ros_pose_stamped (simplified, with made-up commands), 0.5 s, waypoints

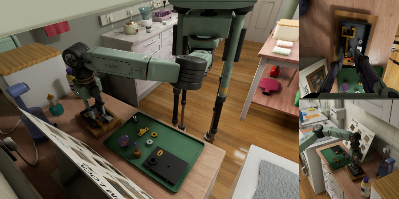R 651 -344 84, 0 0 -100, -96 27 0, 30. Base. Camera 1054 85 549, -72 -33 -61, -38 93 -6
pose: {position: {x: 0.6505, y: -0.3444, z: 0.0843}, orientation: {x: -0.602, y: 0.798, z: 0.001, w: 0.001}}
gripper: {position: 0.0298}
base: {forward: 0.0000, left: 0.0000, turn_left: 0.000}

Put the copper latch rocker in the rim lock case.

pose: {position: {x: 0.6503, y: -0.3450, z: 0.0719}, orientation: {x: -0.602, y: 0.798, z: 0.001, w: 0.000}}
gripper: {position: 0.0275}
base: {forward: -0.0001, left: 0.0003, turn_left: 0.000}
